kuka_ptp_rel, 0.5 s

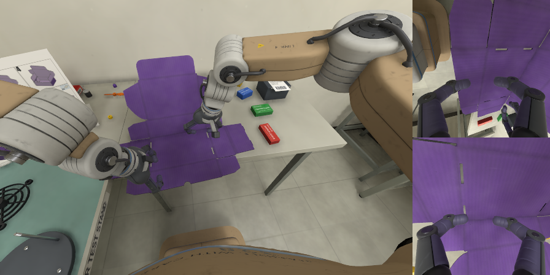R joints 104 6 -105 83 -63 2 72, 480 -47 845, 23 20 -95, -13 98 17, 41, tips 0 -31 131, 0 27 129. L joints 108 19 -103 134 -70 -19 35, 343 102 851, 33 -23 -92, 93 22 29, 39, tips 0 30 132, 0 -26 129. Torso joints 410. Base. Head -9 50. Camera 107 -11 1273, 63 -10 -77, -15 -99 0

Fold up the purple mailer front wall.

R: PTP_REL {A1 -2.02, A2 -15.81, A3 -5.30, A4 -17.23, A5 -6.01, A6 6.66, A7 -0.53}
R: GRIP(43.9)
R: SET_thumb({thumb_x 0.0, thumb_y -3.4, thumb_z -1.7})
R: SET_index({index_x 0.0, index_y 10.5, index_z 3.7})
L: PTP_REL {A1 1.93, A2 -20.94, A3 -10.22, A4 -1.31, A5 1.23, A6 -8.93, A7 17.21}
L: GRIP(46.6)
L: SET_thumb({thumb_x 0.0, thumb_y 1.3, thumb_z -2.2})
L: SET_index({index_x 0.0, index_y -5.9, index_z 2.1})
